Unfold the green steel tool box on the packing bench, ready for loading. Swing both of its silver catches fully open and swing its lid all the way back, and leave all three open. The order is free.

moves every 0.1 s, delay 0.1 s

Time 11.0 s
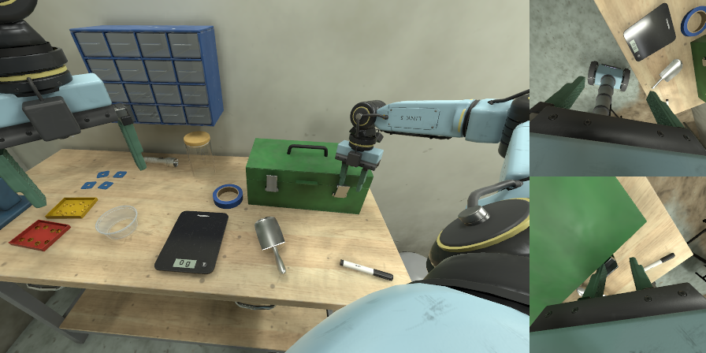C538 R560610375498599487575493435042e600532321 L436548310500600501577499564110e399505246

R498513485508513497500
R499517486508514498500
R499517489508514499500
R498516492509514499500
R498515494509513500500
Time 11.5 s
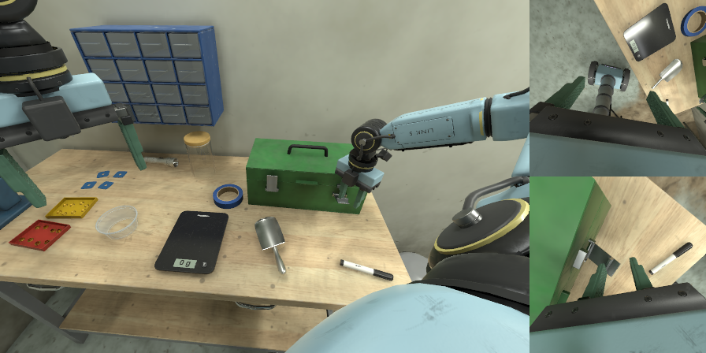C538 R559618368500600501558500419042e602525318 L436548310500600501577499564110e399505246

R498514495509513500500
R498511497507512500500
R498508499505509501500
R499506499503506501500
R500504499502504501500
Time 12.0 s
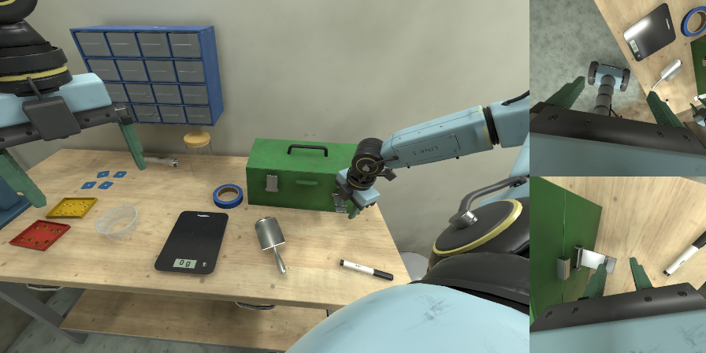C538 R558625366502599516538514408042e602524318 L436548310500600501577499564110e399505246

hold
R500502499500500500500
hold
hold
R495491499499502500500
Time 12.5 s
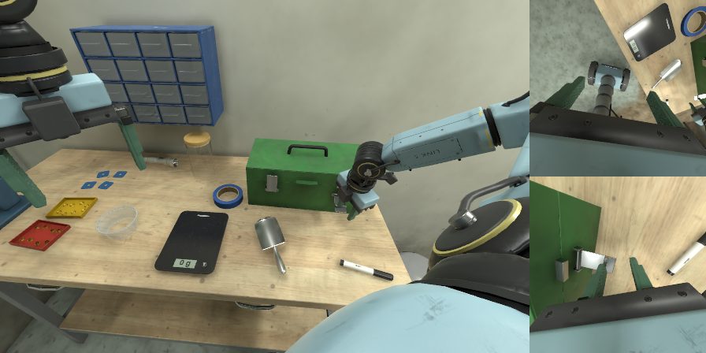C538 R558625366502598518535516408042e602524318 L436548310500600501577499564110e399505246

R488479499499505500500
R478470502499508501500
R468470505499509502500
R461474508499510502500
R458479510499510502500
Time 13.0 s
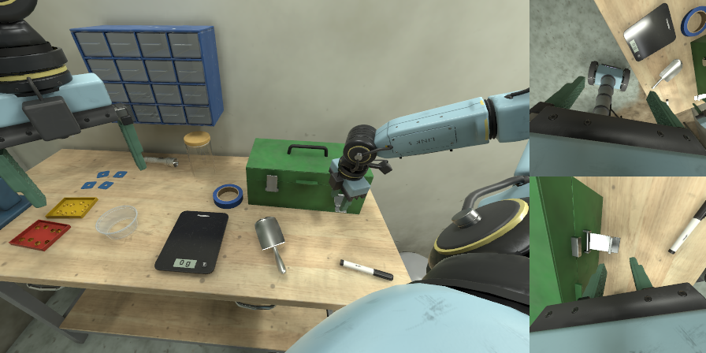C538 R546612367502599517523516404042e601529320 L436548310500600501577499564110e399505247

R455483513499510502500
R455487514500510501500e472550523
R455491514500511501500
R453493515500511502500
R454496516499510502500
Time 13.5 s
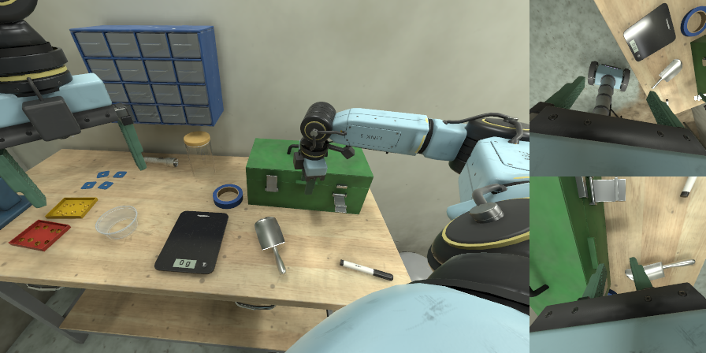C538 R521605374502599515502515401042e584554332 L436548310500600501577499564110e399505246

R456497516500509501500
R464499513500508501500
R473500510500506501500
R486501506
hold
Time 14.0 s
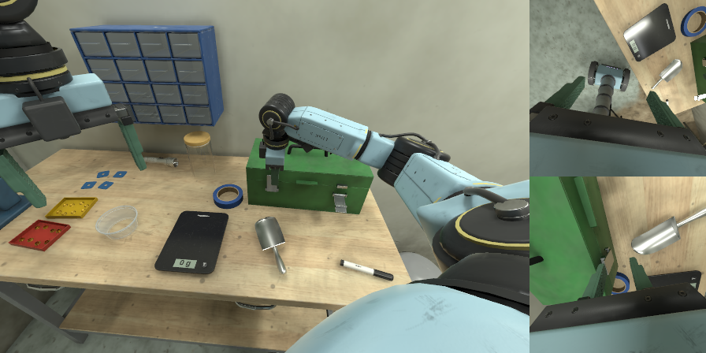C538 R502603382502599514487514402042e565562339 L436548310500600501577499564110e399505246

hold
hold
R500500500
hold
hold
R501505504
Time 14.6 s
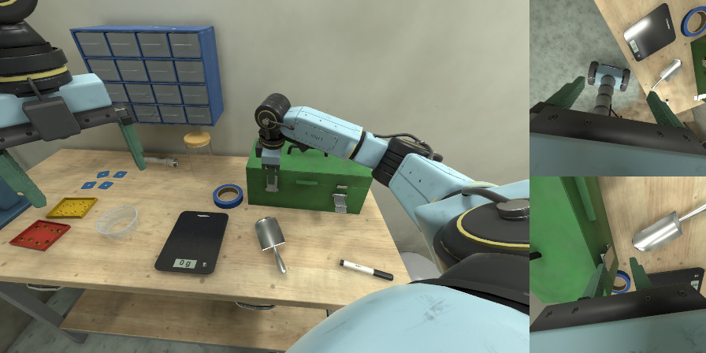C538 R501604382502599514488514402042e565562339 L436548310500600501577499564110e399505246

R501510507
R500511506
R500510502
R500510500
R501510500
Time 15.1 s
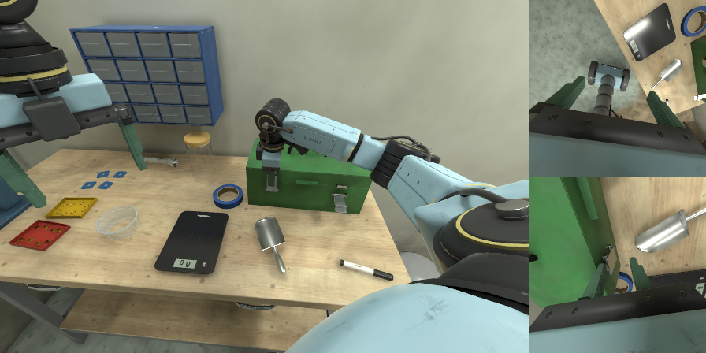C538 R502608384502599514488514402042e565563339 L436548310500600501577499564110e399505246

R501508500500497500500
R501506500499493500500
R502504499497488499500
R502503499496484498500
R502503499495483498500
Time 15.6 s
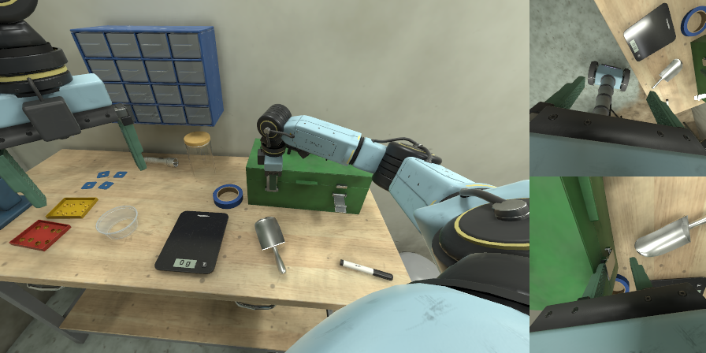C538 R503611384501599512501512401042e565564339 L436548310500600501577499564110e399505247

R502500499495483499500
R502500499495483500500
R502500500494483500500
R502501500494483500500
R501501500494483501500
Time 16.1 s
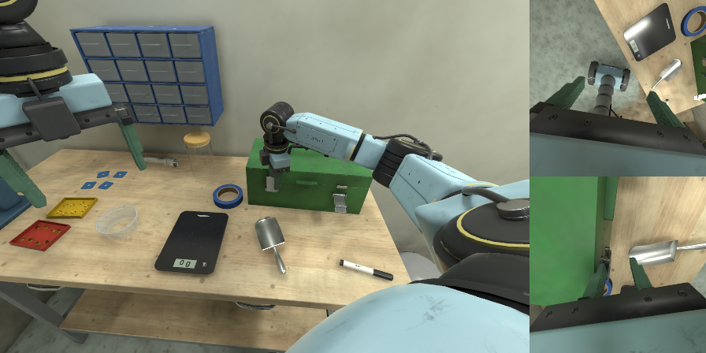C538 R504611384500600504529503404041e565562339 L436548310500600501577499564110e399505247

R500501499494483501500
R500502497493483501500
R500503497493483501500
R499503498493483502500
R499504499492482502500
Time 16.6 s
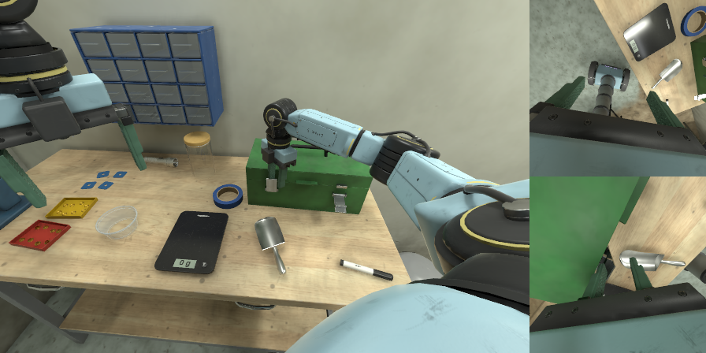C538 R505610383498600492560495420041e563561340 L436548310500600501577499564110e399505247

R499505499492483502500
R498506500493485503500
R497506499494488502500
R497505497499495500500
R496505493503502498500
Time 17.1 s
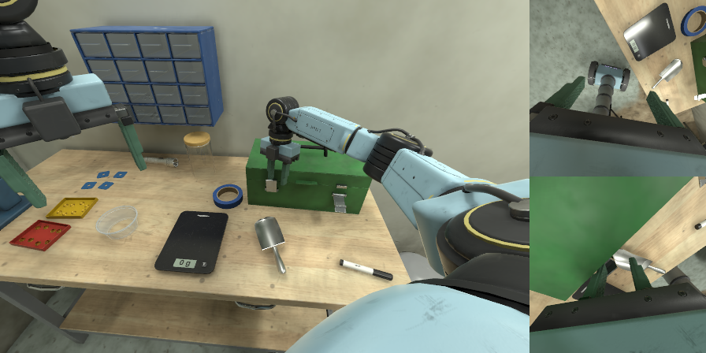C538 R505609384496598482578492438040e561560341 L436548310500600501577499564110e398505247

R496509488505508496500
R497513485507512496500
R498513486508514498500
R499516487508514498500
R499517489508514498500
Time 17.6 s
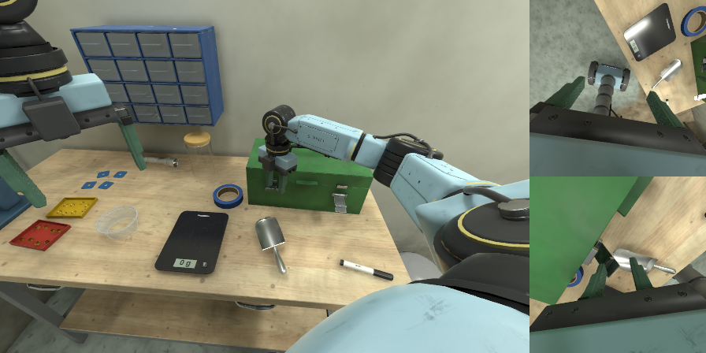C538 R504615377499600496564497424042e567563338 L436548310500600501577499564110e399505247

R498517492509513499500
R498516494509513500500
R498514496508513500500
R499511497507512500500
R499508498505510501500
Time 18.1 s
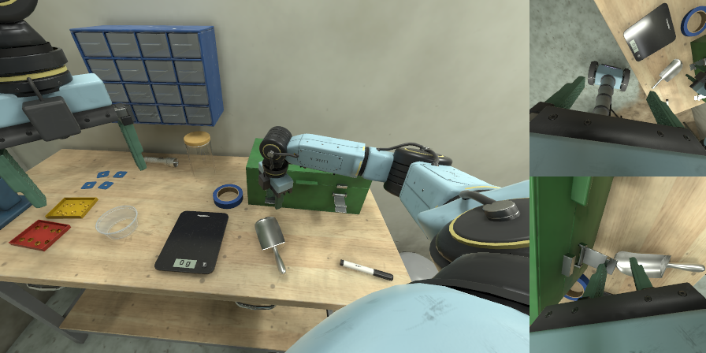C538 R503623373502599512543510410042e570566335 L436548310500600501577499564110e399505246

R499505499504506501500
R499503500503503500500
R500502500
hold
hold
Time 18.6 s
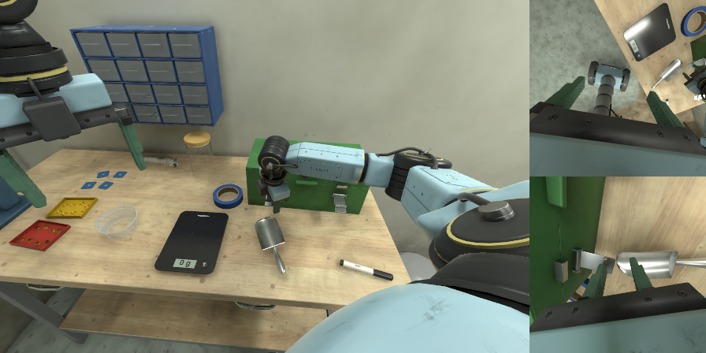C538 R503625373502598518535516408042e571567335 L436548310500600501577499564110e399505246

R501493499502502501507
R502484500506505502517
R506476503510507502500
R511473505512508503511
R515474509512509503500
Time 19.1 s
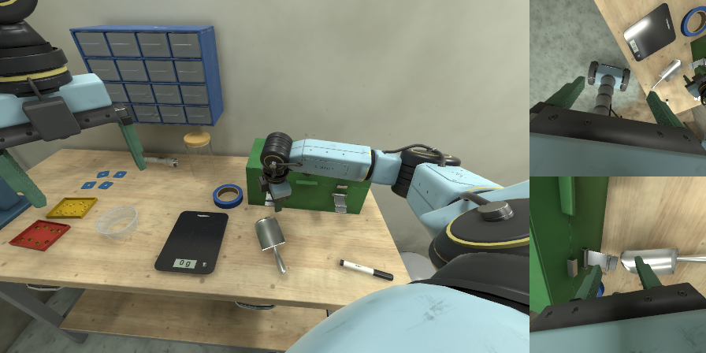C538 R504619373502596527529525408059e574564334 L436548310500600501577499564110e399505246

R518477511512509503510
R520479513513509503500
R522481515513510503510
R523484515512510503500
R524487516512509503510
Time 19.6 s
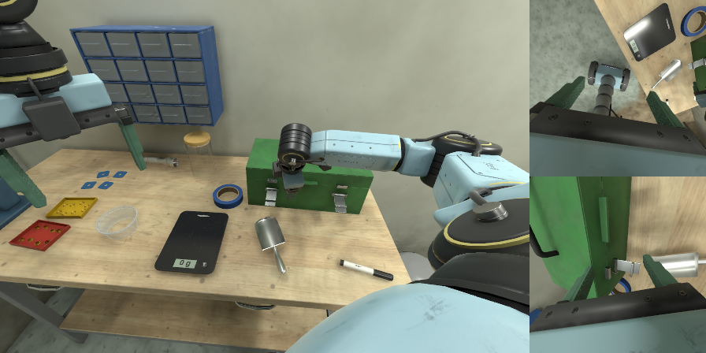C538 R515605380503586551508551414090e586554331 L436548310500600501577499564110e399505246

R526492516513509503500
R526496515512509503500
R523500512510507503500
R517502508508505502500
R509502504504503501500
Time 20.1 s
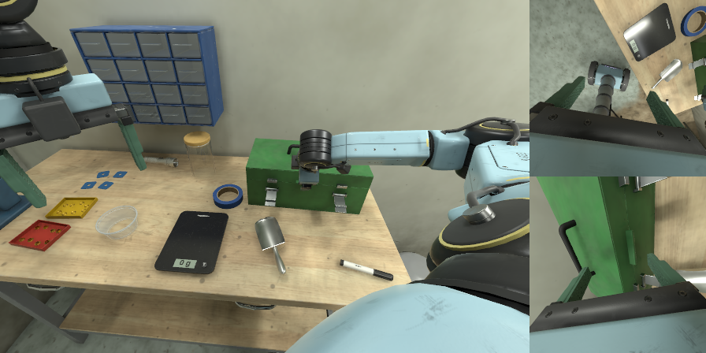C538 R529602388508573567492568427100e594546326 L436548310500600501577499564110e399505246

R503501501501501500500
R501500500
R500500500
hold
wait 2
R501508510
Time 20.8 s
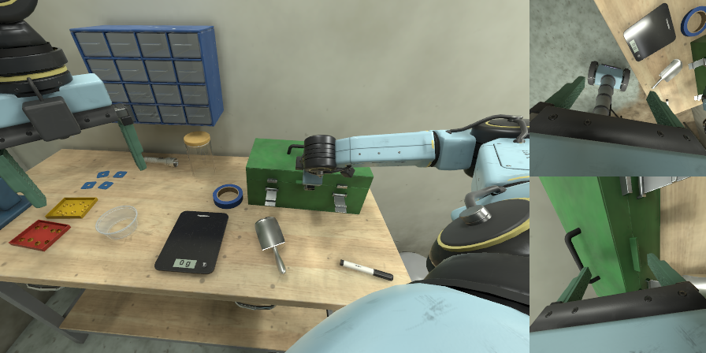C538 R530603389509572569491570429100e594546326 L436548310500600501577499564110e399505246

R502516519500501500500
R502516518
R502510513
R501500507
R500490504
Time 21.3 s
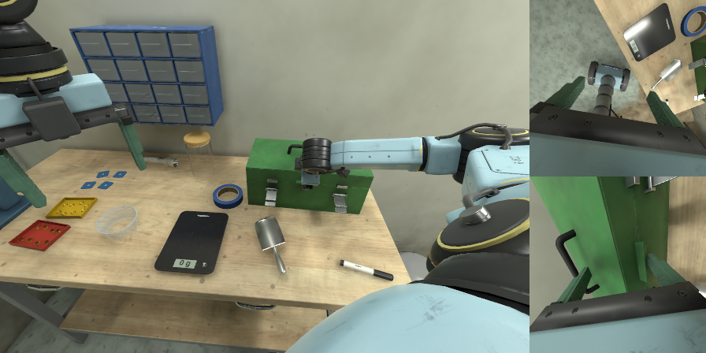C538 R531609396510572569490569429100e592550327 L436548310500600501577499564110e399505246

R500479503501500500500
R501468504503500500491
R501462506506500500500
R501460509509500499485
R502461514512500499500
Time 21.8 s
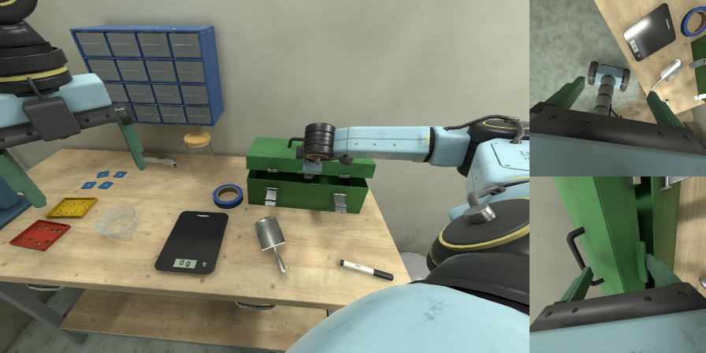C538 R531595398510569572491573432087e593545327 L436548310500600501577499564110e399505246

R503461520514500499487
R503464523513500499500
R504467525512501499486
R504474525509501499500
R503480525506500499483
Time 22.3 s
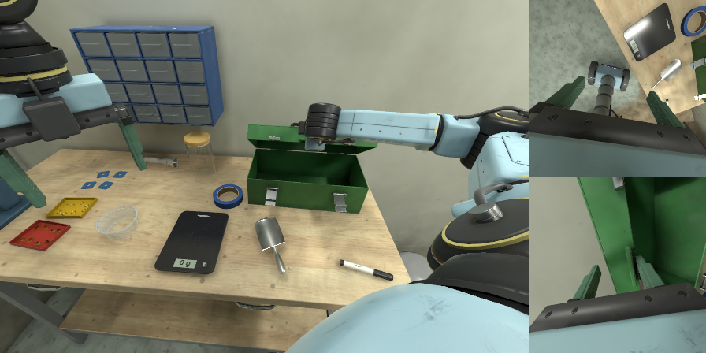C538 R533576409512551585493586450056e593544328 L436548310500600501577499564110e399505246

R502486522504500499500
R502490518503500500482
R502494515502500500500
R502493515501500500490
R502492520499500500500
